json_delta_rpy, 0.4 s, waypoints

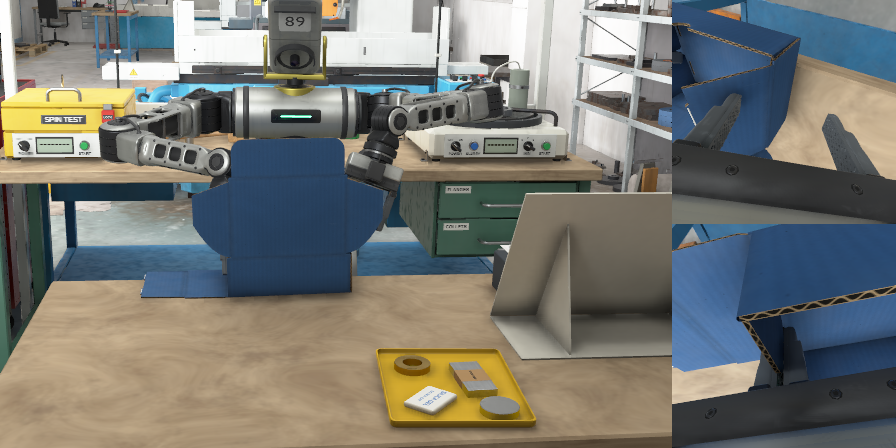R 561 -151 883, 43 4 -90, -6 100 1, 2. L 505 107 970, 29 -33 -90, 7 94 -32, 85. Base. Camera 2269 -108 1433, -96 9 -26, 9 100 2

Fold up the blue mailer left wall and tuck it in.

{"right": {"position": {"x": -0.8, "y": 1.4, "z": -1.7}, "rotation": {"roll": -0.6, "pitch": 0.2, "yaw": 0.5}, "grip": 0.00}, "left": {"position": {"x": 10.3, "y": -34.2, "z": -33.5}, "rotation": {"roll": 0.7, "pitch": 9.3, "yaw": 0.8}, "grip": 0.69}}
